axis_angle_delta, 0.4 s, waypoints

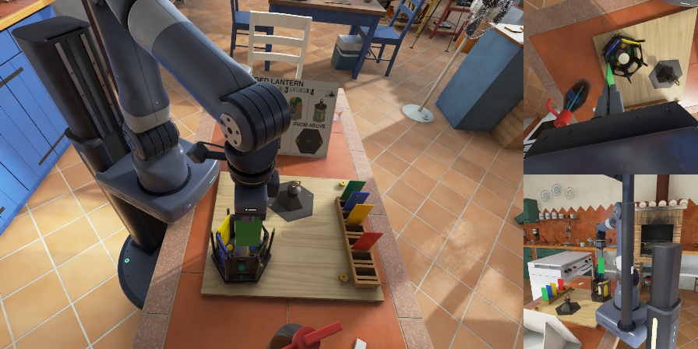R 415 -120 338, 1 1 -100, -48 88 1, 2. Base. Camera 521 -353 748, -24 61 -75, 89 45 8

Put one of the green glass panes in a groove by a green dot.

position: -0.3 -0.6 -1.1; rotation: -0.77 0.63 0.06 0.3; gripper: 0.0
base: 0.0 0.0 0.0
